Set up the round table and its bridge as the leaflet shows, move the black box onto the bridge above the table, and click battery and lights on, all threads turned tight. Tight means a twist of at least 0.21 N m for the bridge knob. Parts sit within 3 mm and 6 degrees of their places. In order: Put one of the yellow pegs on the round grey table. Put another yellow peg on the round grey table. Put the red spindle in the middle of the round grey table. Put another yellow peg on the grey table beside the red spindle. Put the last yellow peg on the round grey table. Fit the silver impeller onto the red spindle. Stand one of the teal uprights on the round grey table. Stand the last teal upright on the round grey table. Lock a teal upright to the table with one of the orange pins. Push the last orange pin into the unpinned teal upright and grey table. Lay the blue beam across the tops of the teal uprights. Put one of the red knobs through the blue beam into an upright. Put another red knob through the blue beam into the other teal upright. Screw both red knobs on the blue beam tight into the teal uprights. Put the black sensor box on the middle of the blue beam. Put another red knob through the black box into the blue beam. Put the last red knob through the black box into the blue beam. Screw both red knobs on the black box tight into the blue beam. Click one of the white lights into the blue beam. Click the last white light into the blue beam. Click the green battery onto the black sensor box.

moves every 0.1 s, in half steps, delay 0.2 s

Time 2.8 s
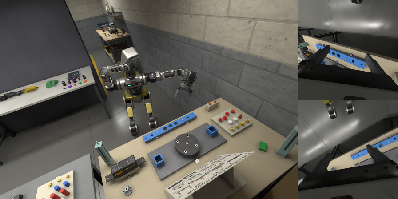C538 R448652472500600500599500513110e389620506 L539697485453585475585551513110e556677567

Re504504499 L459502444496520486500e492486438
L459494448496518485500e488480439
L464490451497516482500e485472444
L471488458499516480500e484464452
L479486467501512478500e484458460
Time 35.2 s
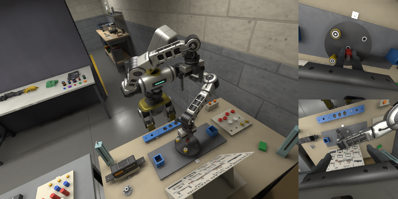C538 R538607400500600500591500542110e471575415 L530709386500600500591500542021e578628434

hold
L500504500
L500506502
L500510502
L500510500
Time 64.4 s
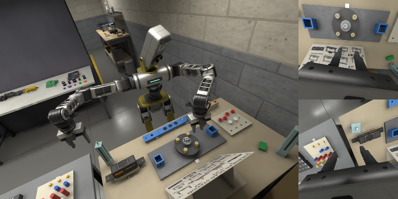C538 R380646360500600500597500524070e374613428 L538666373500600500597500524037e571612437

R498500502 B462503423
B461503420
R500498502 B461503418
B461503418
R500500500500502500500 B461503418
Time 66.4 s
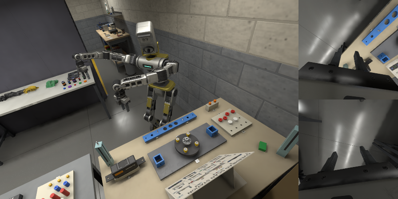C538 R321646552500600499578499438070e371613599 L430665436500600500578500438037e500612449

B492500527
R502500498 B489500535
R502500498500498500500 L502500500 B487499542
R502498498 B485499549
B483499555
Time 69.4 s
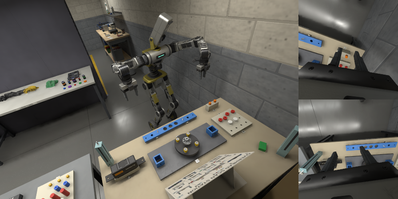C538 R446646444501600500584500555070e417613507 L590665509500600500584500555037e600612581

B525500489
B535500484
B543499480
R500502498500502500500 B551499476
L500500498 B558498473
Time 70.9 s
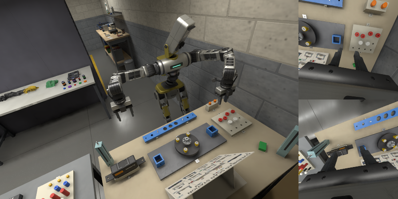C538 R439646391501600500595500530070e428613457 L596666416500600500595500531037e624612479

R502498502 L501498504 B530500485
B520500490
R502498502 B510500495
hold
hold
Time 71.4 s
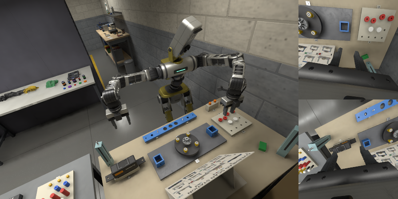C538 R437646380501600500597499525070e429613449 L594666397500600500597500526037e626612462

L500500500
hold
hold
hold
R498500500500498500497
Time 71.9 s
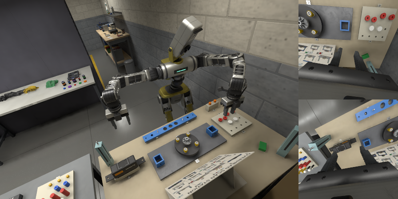C538 R437646380501600500597500525070e429613448 L594665396500600500597500525037e626612461

R483502497499486506500
R467504493500472510496
R452508491501456516500
R442508489501446520497
R435508486503442522500
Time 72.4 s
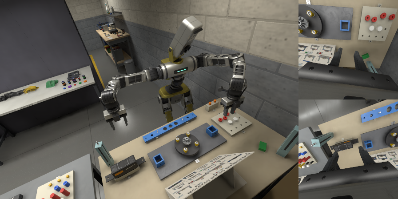C538 R432646379496600499592504539063e429613448 L594665396500600500597500525037e626612461

R433508486506442523500
R433508486510442525500
R433508488512442524500
R435506488514442524500e504498499
R433506486514442524500e504496497
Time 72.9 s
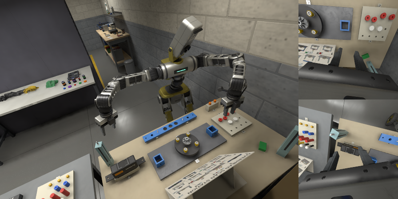C538 R414648375476597497557516581060e430614447 L594665396500600500597500525037e626612461

R433506486518444524500e507498495
R435508488520446525500
R437514488520448525500
R444522489520454521500
R465534493514472512500
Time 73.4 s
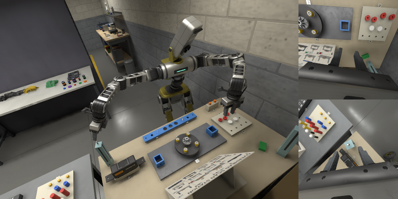C538 R396651372457590495505508600060e431613445 L594665396500600500597500525037e626612461

R487542496505488505500
R500530498
hold
hold
hold
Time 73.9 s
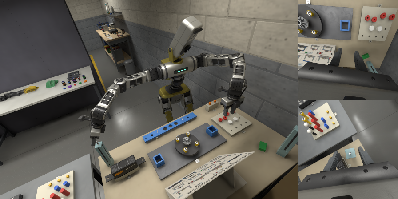C538 R390658371451587494487500599060e431617445 L594665396500600500597500525037e626612461

R500522500
R498546502
R498558502
R500558500
R500558500
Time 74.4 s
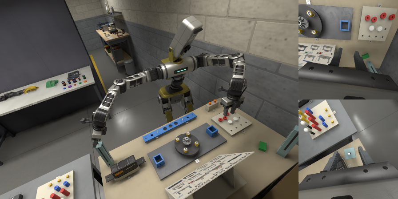C538 R390665371451587494487500599060e430619445 L594665396500600500597500525037e626612461

R500558500500500500500
R500554500
R500546500
R500526500
R500508500500500500465
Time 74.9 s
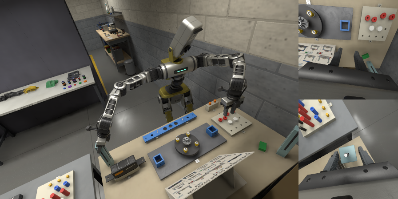C538 R390680371450587494487500599060e429625445 L594665396500600500597500525037e626612461

hold
hold
hold
R500494500
R502470502
R512444502
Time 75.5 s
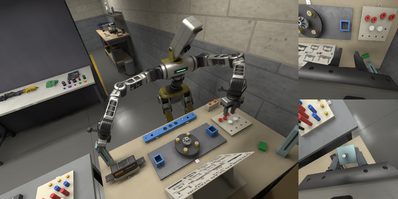C538 R390682371450587494487500599040e429626445 L594665396500600500597500525037e626612461

R553442512498496500500
R593454522500492500500
R614466527500490500500
R620474528500490498500
R621478525500488498500e497488507
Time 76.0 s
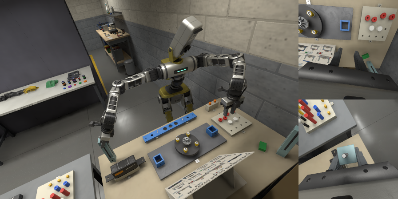C538 R400672373450587492484500599040e425623450 L594665396500600500597500525037e626612461

R621478521500488500500e507480495
R623476511500488500500
R623476499502488500500
R621476481502488500500
R618474467500488500500
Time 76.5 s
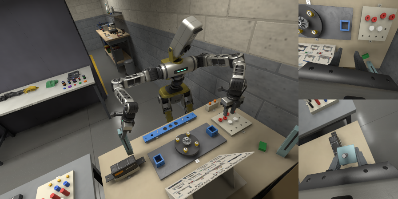C538 R432665379452587486474501596040e425620451 L594666396500600500597500525037e626612461

R614474456500490500500e575468440
R611474448498490500500e586468440
R608476442498488500500e591476445
R599486448498488500500e588486454
R564512468
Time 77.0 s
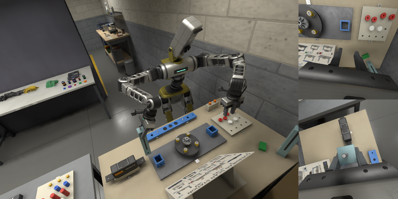C538 R463659370454587482464500593040e443612435 L594665396500600500597500525037e626612461

R524536486
R502530498500498500500
hold
hold
hold
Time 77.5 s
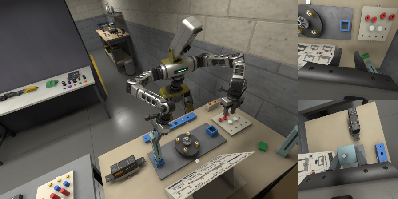C538 R478663362455587479459500591040e456613428 L594666396500600500597500525037e626612461

hold
hold
R498498500
R496498499500502502500
R496502499
R498506498
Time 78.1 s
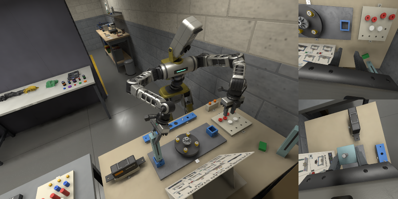C538 R477663362455587479459500591040e455613428 L594666396500600500597500525037e626612461

R500508500
R500508500
R500508502
R500508502
R500510500
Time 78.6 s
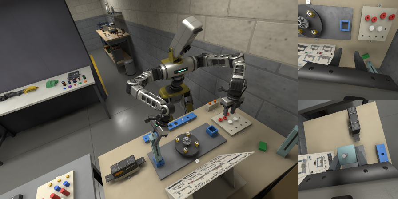C538 R477666362454586480459500591040e456614428 L594666396500600500597500525037e626612461

R500510500
R500508500
R500508500
R500510500
R500508500
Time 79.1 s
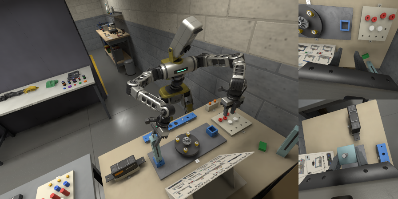C538 R477669362455587480459500591040e455615428 L594666396500600500597500525037e626612461

R500508500
R498508500
R498510500
R500508500
R500508500498500502500
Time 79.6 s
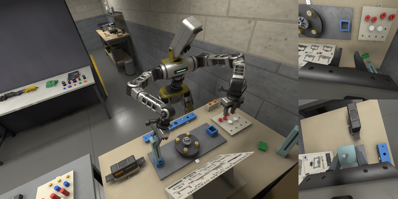C538 R477672362455587480459500591040e455616427 L594666396500600500597500525037e626612461

R500508500
R500508500
R498508500
R500510500
R500510500
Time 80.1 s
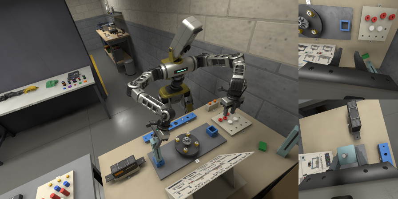C538 R477675362454587480459500591040e455618427 L594666396500600500597500525037e626612461

R500508500
R500508500
R498506500
R498502500
hold
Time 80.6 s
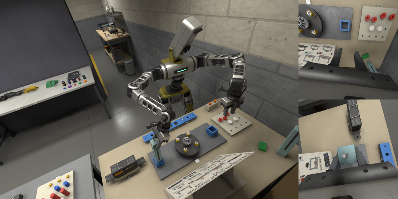C538 R477678362454587480459500591040e455619427 L594666396500600500597500525037e626612461

hold
R500500500498500502520
hold
R500502500500500500500
hold
R500488500e502486502
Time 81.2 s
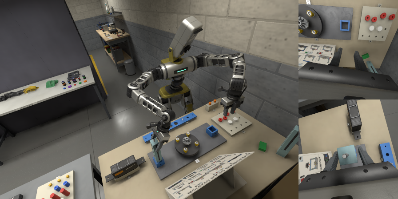C538 R477678362454586479459500591060e455619427 L594665396500600500597500525037e626612461

R500466500
R502450500
R500446500
R500444500
R500442500
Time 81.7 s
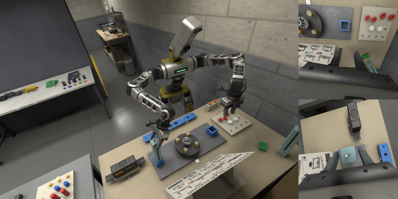C538 R477672362454586479459500591060e455616428 L594665396500600500597500525037e626612461

R500442500
R500440500
R510450515
R527472544
R543502570e486486512
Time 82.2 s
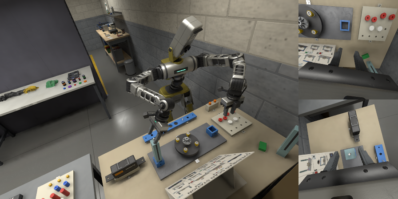C538 R477655362454587479459500591060e456609429 L594666396500600500597500525037e626612461

R554530587
R558546596
R558552598e502498500
R560552598e516486498
R560550598e523490492
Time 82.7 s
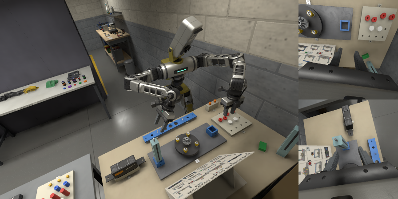C538 R488658381454586479459501591060e453608431 L594666396500600500597500525037e626612461

R552546585
R539536565
R525522541
R511510519
hold
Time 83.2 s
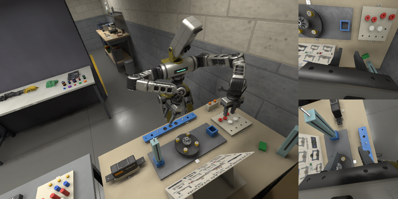C538 R502670403454586479459501591060e458607429 L594665396500600500597500525037e626612461

hold
hold
B499500496
B497500484
B494500467
L496498501 B492500452
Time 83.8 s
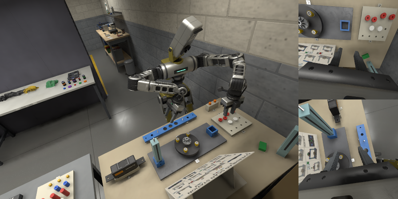C538 R503671406454587479459500591060e459607429 L594666396500600500597500525037e626612460

R496500501 B490501441
L498500498 B489501434
B489501432
L498500500 B489500435
B491500444
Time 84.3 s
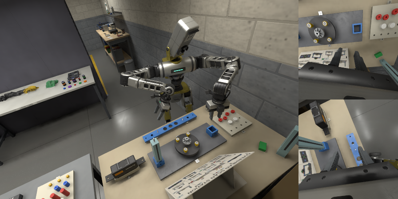C538 R482671418451587488477500597060e442608449 L569665391500600500600500507037e612612449

B493500457
R502500500 L504500499 B496501473
hold
R504500497 L504500499
hold
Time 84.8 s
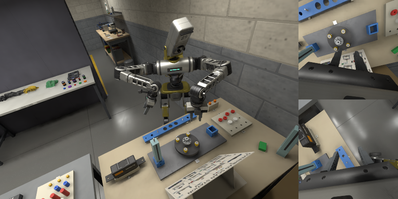C538 R463671434450587497495501600060e430608472 L543665392500600500599500488037e597612440

L500500500
hold
hold
L506500499500502500505
L531496493495516497500
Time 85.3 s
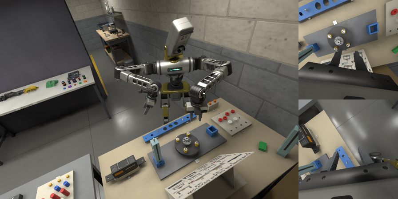C538 R463671434450587497495500600060e430607471 L544665392500600500599500488037e597612440

L562494484493532491510
L593490475490546487500
L613488470489558483505e566490520
L623486469491562479500e567490524
L625486468490562477504e565494526
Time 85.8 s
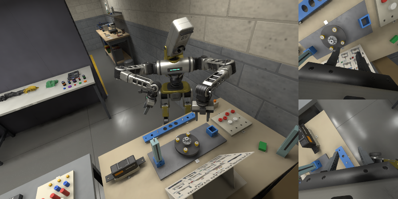C538 R463671434450587497495500600060e430608471 L556664389505600495594494468050e605612442

L623488469492562475500e561496527
L623488469496562472500e555498528
L623486469498562472500e553500530
L625486468497560470500e551502530
L625484468499560468500e545502529
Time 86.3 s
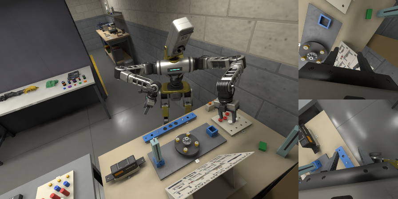C538 R463671434450587497495500600060e430607471 L589661380519596480558473423059e622610449

L623484470501558465500e541504528
L623484469503558465500e537506527
L623484469504556463500e532508523
L623486469506554461500e528510522
L623486469508554458500e523508519
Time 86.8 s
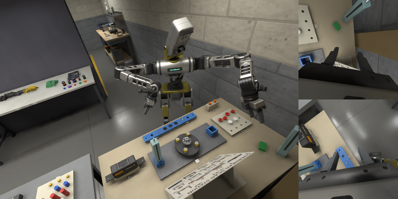C538 R463671434450587497495500600060e430608471 L623656372531589466500464407059e634611457

L623484469510554458500e516506514
L621484469509552456500
L619490471509548456500
L607498473510542458500
L568520481506526473500
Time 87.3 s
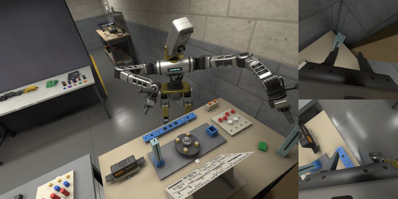C538 R463671434450587497495500600060e430608471 L659652363544576453440486421059e640615461

L525540492502510489500
L502532498
L498512498
hold
hold
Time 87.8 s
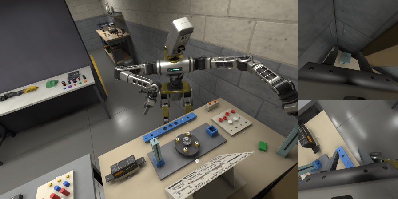C538 R463671434450587497495500600060e430608471 L671658360548571448427500432059e641618460

L498524500
L498546500
L500558500500502500500
L500558500e501516496
L500558500e497512494
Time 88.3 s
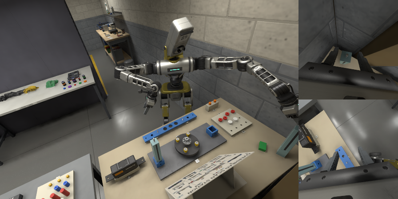C538 R463671434450587497495500600060e430608471 L671663360548571448427500431059e641620460

L500556500e497516492
L500554500
L500546500
L498526500
L498508500500500500467
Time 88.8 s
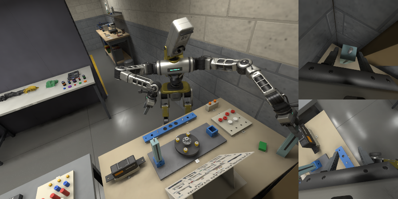C538 R463671434450587497495500600060e430608471 L671678360548571448427500432059e641625459

hold
hold
hold
L500496500
L500472500
L493446505
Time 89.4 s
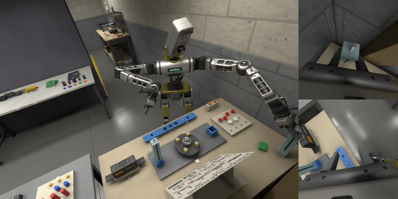C538 R463671434450587497495500600060e430608471 L671681360548571448427500432040e640626459

L457440523498504500500
L422452543500508500500
L403466552500510500500
L397474555500512500500
L395478555498512500500e519486529
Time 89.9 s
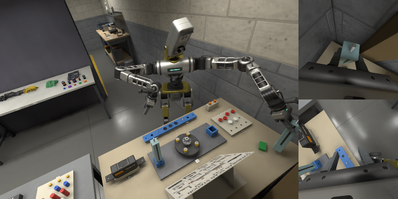C538 R463671434450587497495500600060e430608471 L663671365546571447425500434040e645621465

L394476557498510500500e512484522
L394478557500510502500e506488513
L396480557500512502500e501488506
L395478555500512500500
L394478557500510498500
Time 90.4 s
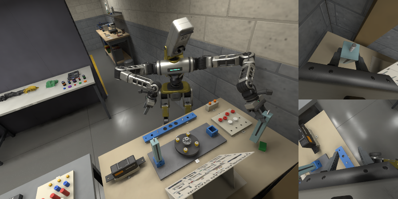C538 R463671434450587497495500600060e430607471 L632665381540571442418500443040e650617473

L394478557500510500500
L396478557498512500500
L395478555498512500500e467468473
L393480555500510500500e460462466
L395482555500510500500e451464461
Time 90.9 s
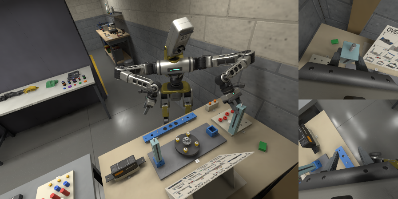C538 R463671434450587497495500600060e430607471 L607660395534571439413500451040e647613470

L405492551500510500500e449470461
L440516532e463488469
L476538512e480506479
L496530503
L500510502
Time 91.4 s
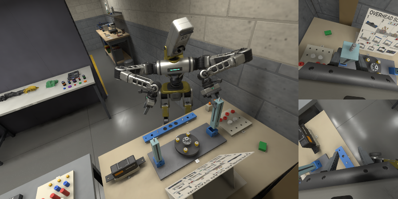C538 R463671434450587497495500600060e430608471 L583658408529571436409500459040e635606460

hold
hold
L498498500
L498502500498502500500
L496506503
L498508502
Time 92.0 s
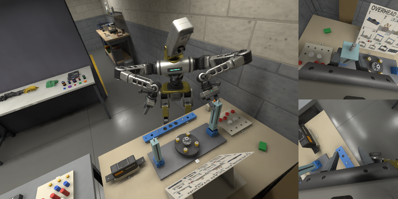C538 R463671434450587497495500600060e430608471 L582663408529571436409500458040e635607459

L498508502
L498508500
L498508500
L500508502
L500510502
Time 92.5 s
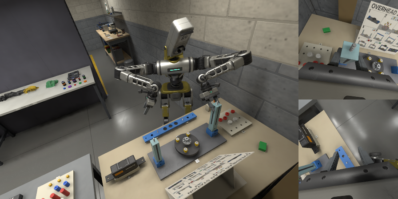C538 R463671434450587497495500600060e430608471 L582665408528571435409499459040e634608458

L500510500
L498510500
L498508502
L500508502
L500508500
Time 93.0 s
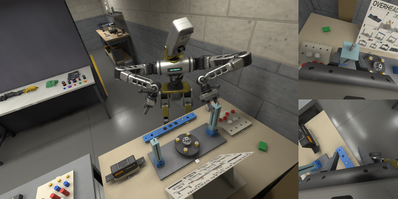C538 R463671434450587497495500600060e430608471 L582669408529571435409500459040e634610457

L500510500
L498508500
L498508502
L498508502
L500510502
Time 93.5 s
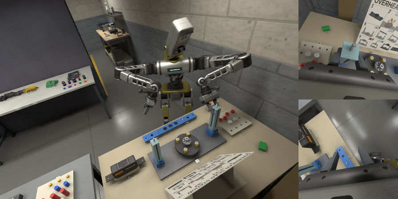C538 R463671434450587497495500600060e430608471 L582671408529571435409500459040e634611457

L500510500
L500510500
L498508500
L498508500
L500508500
